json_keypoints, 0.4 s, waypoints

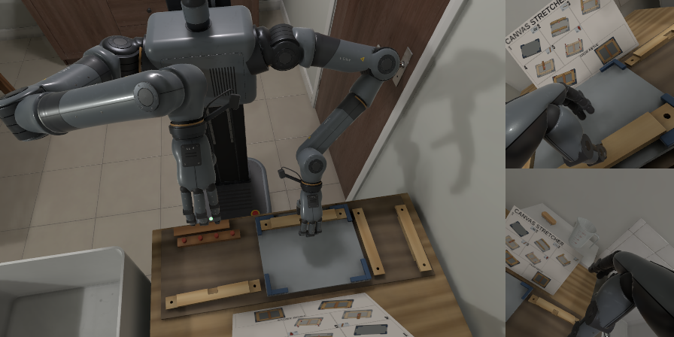R 505 4 490, 0 0 -100, 100 0 0, 96, tips 17 -13 122, 29 106 123, 6 107 125, -18 107 121. L 435 252 84, 2 -10 -100, -100 -4 -2, 55, tips 17 -11 124, 27 -82 125, 6 -82 124, -16 -82 121. Base. Camera 808 78 1065, -52 3 -85, 10 99 -3
{"right": {"points": [504.7, 4.4, 610.3, 446.8, 4.3, 490.3, 562.8, 4.3, 490.4], "thumb": [16.8, -12.7, 121.9], "index": [29.1, 106.0, 123.5], "middle": [5.6, 107.0, 124.6], "ring": [-18.0, 106.8, 121.1]}, "left": {"points": [432.5, 263.7, 203.2, 397.4, 250.7, 83.1, 472.5, 253.6, 84.3], "thumb": [17.0, -10.8, 123.6], "index": [26.8, -82.4, 124.9], "middle": [5.6, -82.3, 124.4], "ring": [-15.7, -82.2, 121.0]}, "base": [0.0, 0.0, 0.000]}

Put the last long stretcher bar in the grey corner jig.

{"right": {"points": [505.5, 3.9, 610.2, 447.5, 3.9, 490.2, 563.5, 3.9, 490.2]}, "left": {"points": [511.1, 121.9, 215.3, 475.1, 109.6, 95.3, 550.6, 113.9, 96.1], "thumb": [17.1, -10.2, 123.6], "index": [26.9, -82.6, 124.9], "middle": [5.6, -82.4, 124.3], "ring": [-15.9, -82.4, 121.0]}}
